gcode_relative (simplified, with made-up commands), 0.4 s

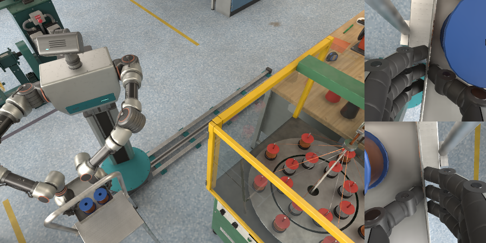R 542 -260 936, 22 -4 -97, 28 -95 10, 0, tips 0 -9 144, 23 6 146, 0 6 146, -23 6 146. L 481 -71 936, 16 17 -97, 33 -94 -11, 0, tips 0 10 144, 23 -5 146, 0 -5 146, -23 -5 146. Base. Camera 1235 162 2277, -59 18 -79, 36 93 -5

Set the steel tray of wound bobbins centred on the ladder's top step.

T1 G91 G1 X19.7 Y6.1 Z-78.8
T2 G91 G1 X19.9 Y6.7 Z-77.8 A-0.1 B0.0 C0.5 S0.0
